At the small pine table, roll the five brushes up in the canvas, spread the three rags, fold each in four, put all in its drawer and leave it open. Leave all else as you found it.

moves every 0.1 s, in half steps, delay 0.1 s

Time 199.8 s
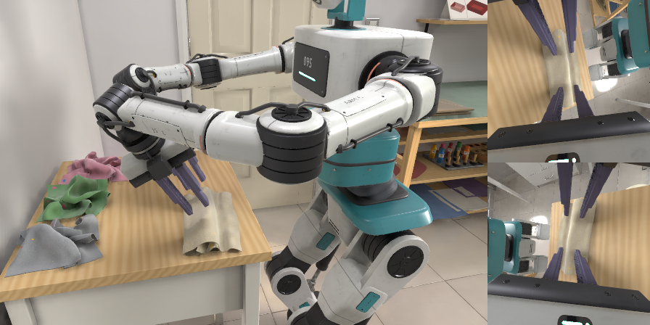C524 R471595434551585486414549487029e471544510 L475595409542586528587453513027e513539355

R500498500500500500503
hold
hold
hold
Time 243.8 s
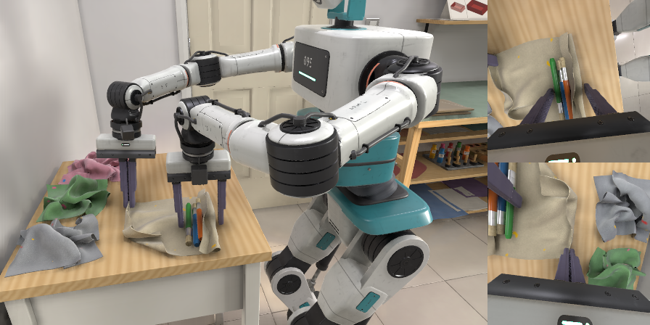C524 R428612438494599488402492483002e471542511 L474613421498599510599501515078e517541351

L500500500500500500497
hold
L500500500500500500497
hold
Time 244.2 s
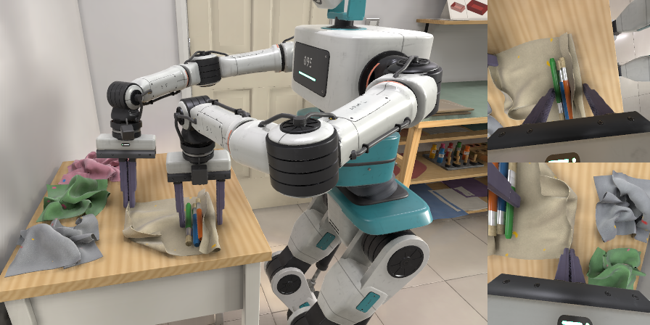C524 R428612438494599488402492483002e471542511 L474613421498599510599501515072e517541351

L500500500500500500497
hold
L501500498500500500497
hold
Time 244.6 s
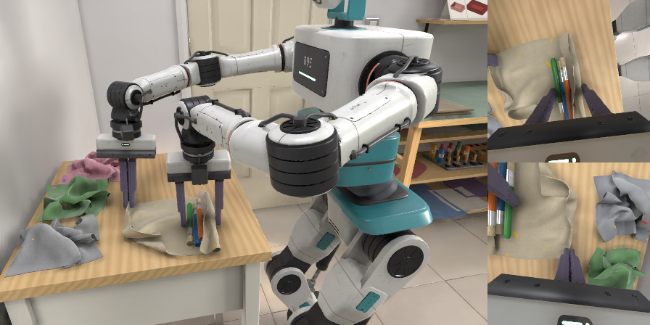C524 R428612438494599488402492483002e471542511 L474613421498599510599501515066e517541351

L502502501500500500497
hold
L500500500500500500497
L500500500
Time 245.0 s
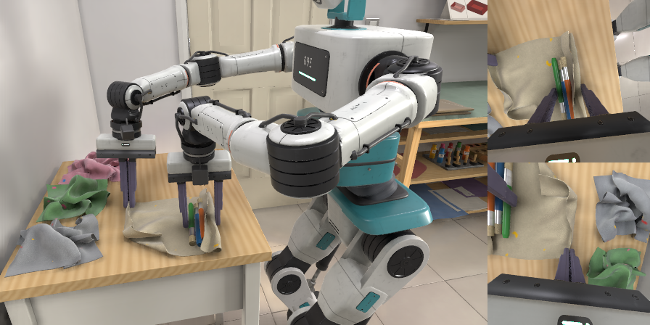C524 R428612438494599488402492483002e471542511 L475613421498599510599501515060e517541351

hold
L500500500500500500497
hold
L500500500500500500497
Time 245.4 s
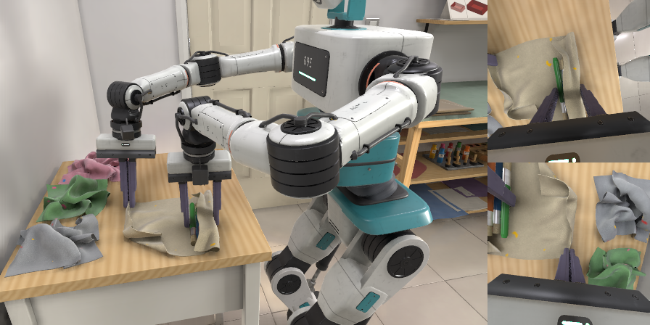C524 R428612438494599488402492483002e471542511 L475613421498599510599501515055e517541351

hold
L500500500500500500497
hold
L500500500500500500497
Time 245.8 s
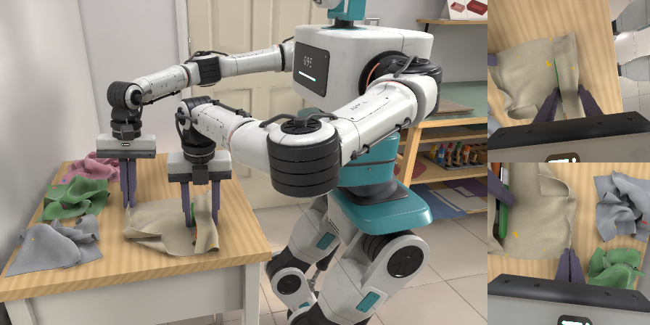C524 R428612438494599488402492483002e471542511 L475613421498599510599501515049e517541351

hold
hold
hold
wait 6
L500498500
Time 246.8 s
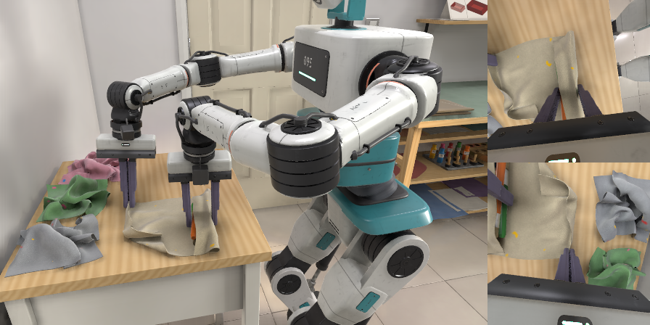C524 R428612438494599488402492483002e471542511 L475613421498599510599501515046e517541351

L500496500
L500494500
L500492500
L500490500500502500500
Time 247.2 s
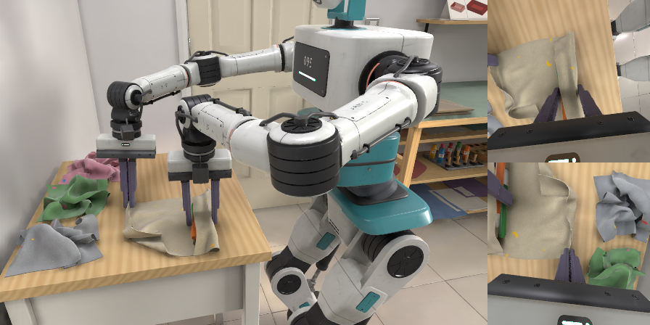C524 R428612438494599488402492483002e471542511 L475612421498599510599501515046e517541351

L500490500
L500492500
L500496500500502500497
L502498501
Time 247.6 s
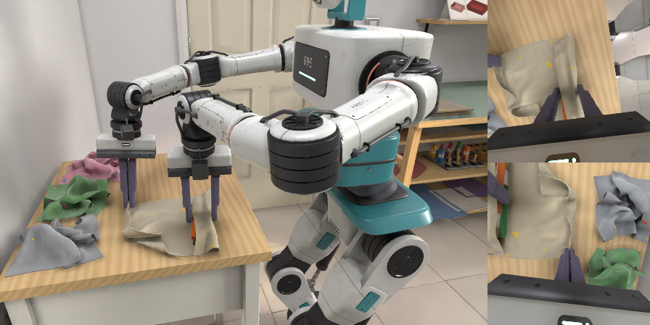C524 R428612438494599488402492483002e471542511 L475610421497599510599501514046e517540351

L504500500
L504500500
L503500502
L503500502501500498497
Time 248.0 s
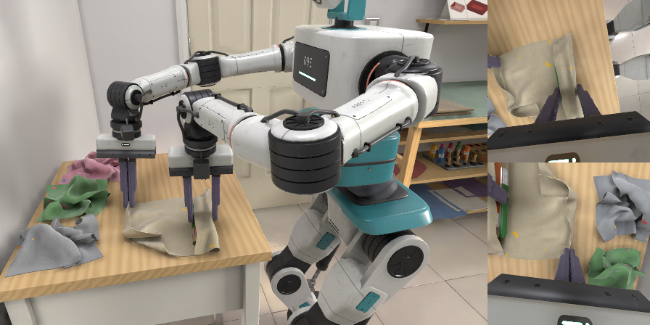C524 R428612438494599488402492483002e471542511 L476610421497599510599501513043e517540350

hold
L503502499500500500497
hold
hold
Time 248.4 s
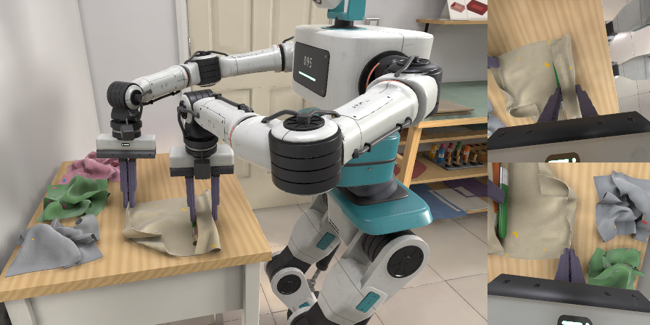C524 R428612438494599488402492483002e471542511 L476610421498599510599501513037e517540350

hold
hold
hold
hold
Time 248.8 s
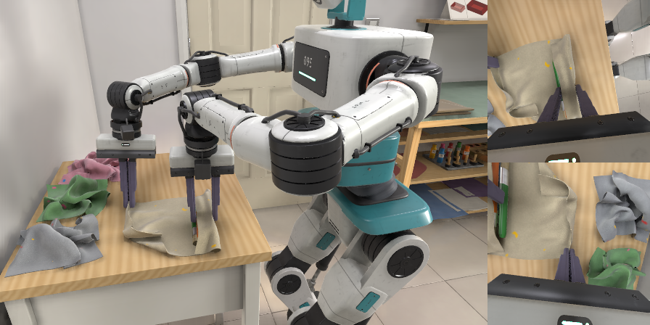C524 R428612438494599488402492483002e471542511 L476610421498599510599501513037e517540350

hold
hold
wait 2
L497500501
L496500500
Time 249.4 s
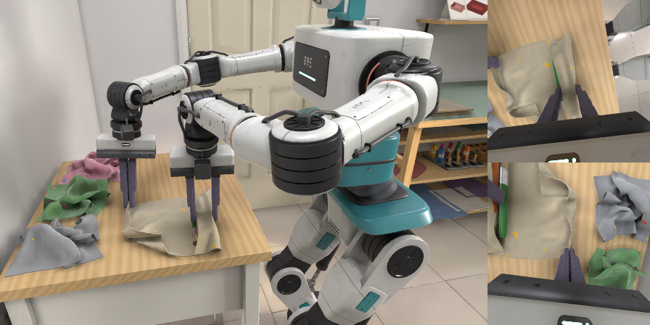C524 R428612438494599488402492483002e471542511 L476610421498599510599501513037e517540350

L496500500
L494500499500500500497
L494500499
L494498499
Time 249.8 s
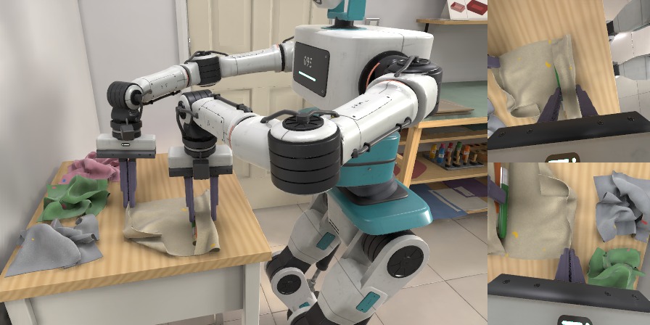C524 R428612438494599488402492483002e471542511 L475610421498599510599501513037e517540350

hold
L496500500500500500497
hold
hold
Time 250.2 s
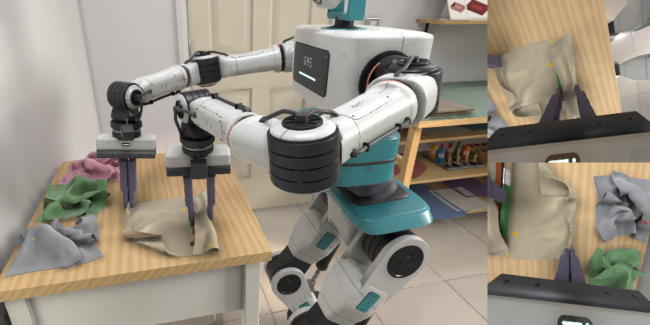C524 R428612438494599488402492483002e471542511 L474610421498599510599501513031e517540351

hold
hold
hold
L500502500500500500506
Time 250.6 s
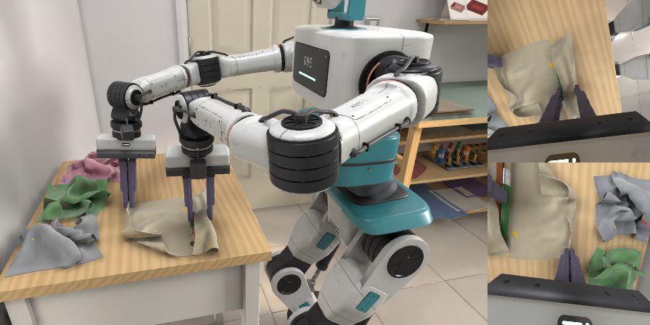C524 R428612438494599488402492483002e471542511 L474610421498599510599501513031e517540351

hold
hold
hold
L500500500500500500507
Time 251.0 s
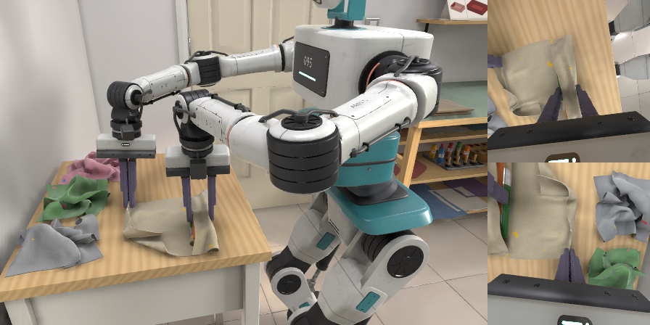C524 R428612438494599488402492483002e471542511 L474610421498599510599501513037e517540351

hold
L500498500500500500503
L501492498
L499482497
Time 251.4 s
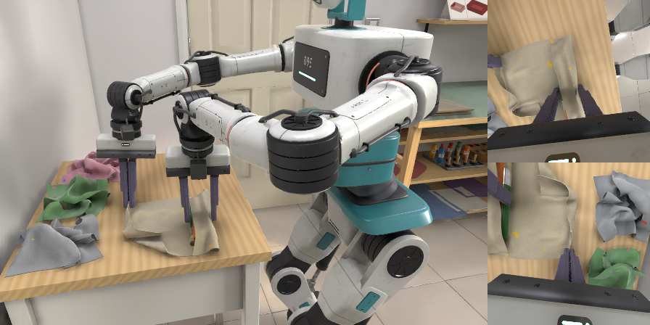C524 R428612438494599488402492483002e471542511 L474610421498599510599501513047e517540351

L499470497
L500460496500500500503
L501462494
L500472496
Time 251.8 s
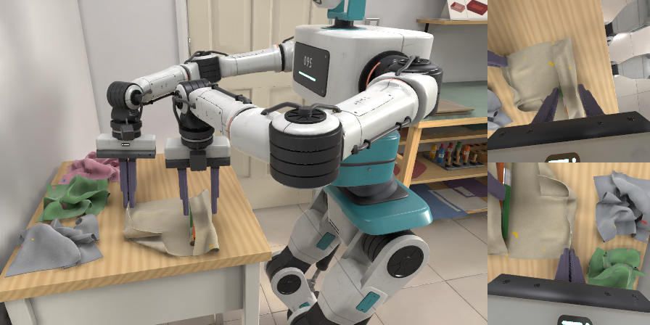C524 R428612438494599488402492483002e471542511 L474604420498599510599501513050e517537350

L501484498
L500494500
hold
hold
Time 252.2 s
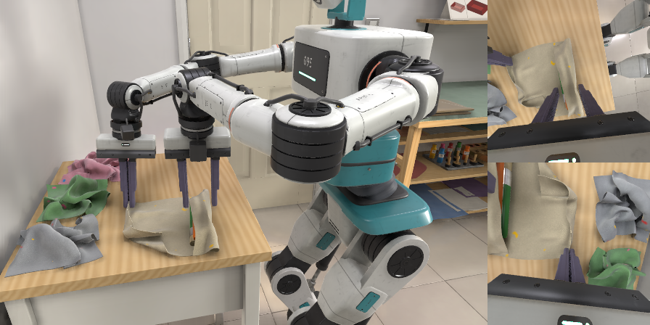C524 R428612438494599488402492483002e471542511 L475599419498599510599501513050e517536350

L498500499500498500500
R500502500497500501500 L497500498500494500503
R500502500496500500500 L493500496501490498500
R500502500496500500500 L491500492501486498497e501492498
R500502500494500499500 L489502491503482499500
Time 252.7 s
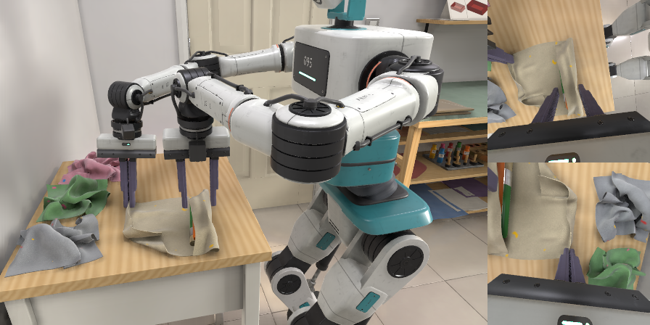C524 R428612438494599486402492483002e471542512 L474599419498599510599500517050e517536350

R499500502494500499500 L486500489503480499492
R499500502494500499500 L484500488502476497500
R500502500492498498500 L482500487502472497500
R500502500492498498500 L481500486504470498500
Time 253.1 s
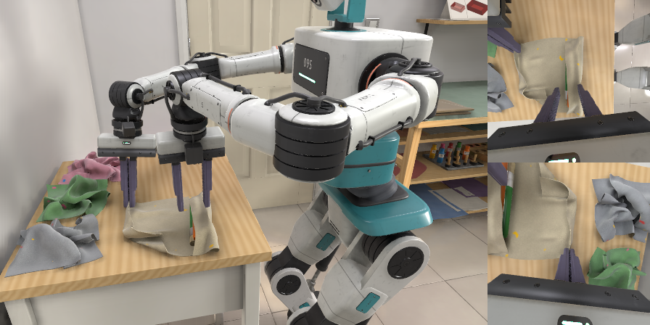C524 R428612438495598483402492483002e470544515 L471599417497599512595499530045e518535349

R500502500492500498500 L479500485504468498496
R500502500492500498500 L477502484503466495500
R500502500492500498500 L475502483503464495497
R500502500494500499500 L477502484505464496500
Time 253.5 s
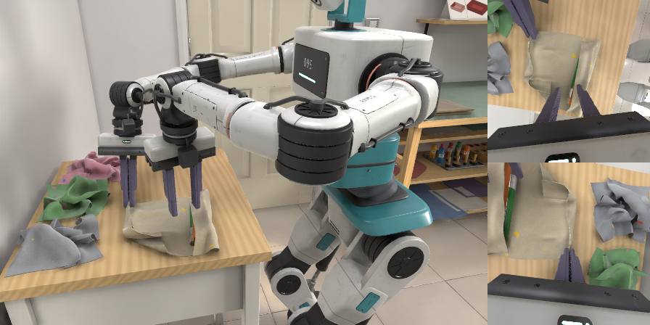C524 R428612438497597476402492483002e470545518 L466600413497599514584495554041e519536348

R500502500496500500500 L476500481505462496500
R500502500496500500500 L476500481503462495500
L475502483503462495495
R500502500498498499500 L477502484503464495500e499498502
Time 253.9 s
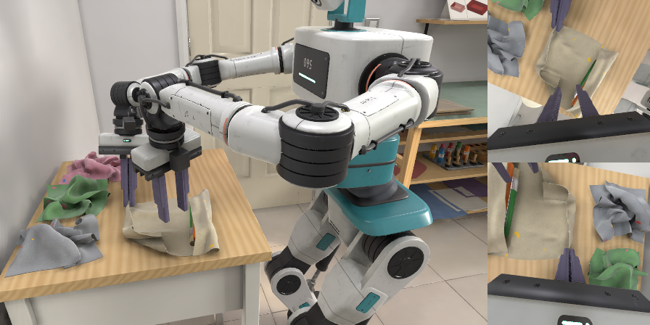C524 R428612438497596472402492484002e470546521 L461600409497599516564490576038e519537348

L477502484505464496500e500494500
L477502484505464496500
L480502483503466495497
L481500486503468495500
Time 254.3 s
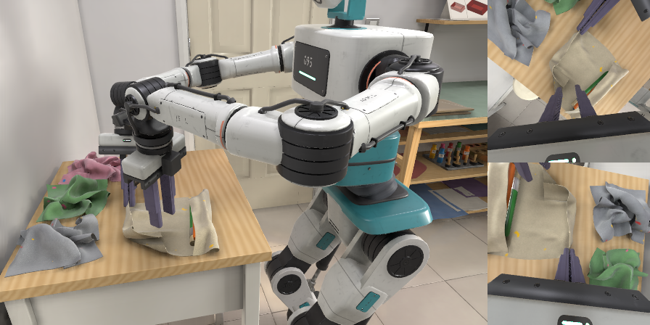C524 R428612438498596471402493483002e470546521 L456600405496598518540485590033e519536348

L483500490503470495500
L485502491503474495500
L487502490502476497500
L491502492502480497500
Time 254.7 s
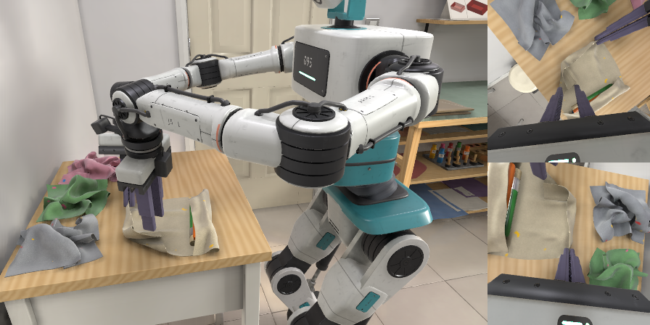C524 R428612438498596471402493483002e470546521 L453600403496598520520482596030e518537349

L492502493502482497503
L495504497501486498500
L497504498501490498500
L499508502499492497495
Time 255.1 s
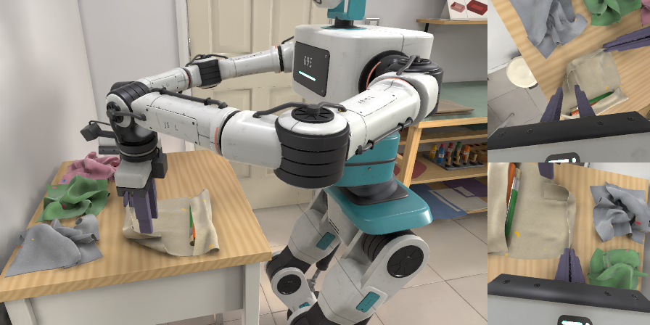C524 R428612438498596471402493483002e470546521 L451601401495598521505480598030e518537349

L500514504499494497500
L500522504500494500500
L498524503500494500505
L498526503501494498500
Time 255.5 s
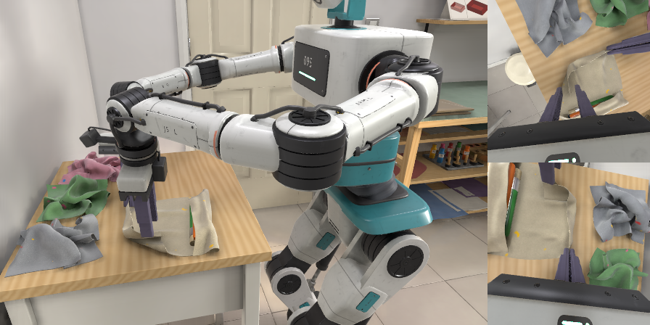C524 R428612438498596471402493483002e470546521 L450604402496598520498480598028e518539349

L499526506501494498500
L499524506500496500500
L499520506500496500500
L500516504e495500504
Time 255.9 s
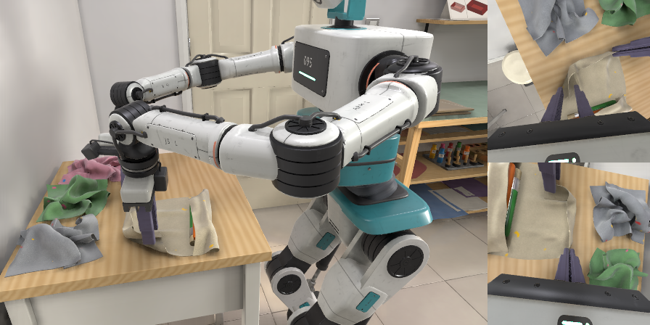C524 R428612438498596471402493483002e470546521 L450609403496598520494479598028e517541350

L499510502
L499504502
hold
hold
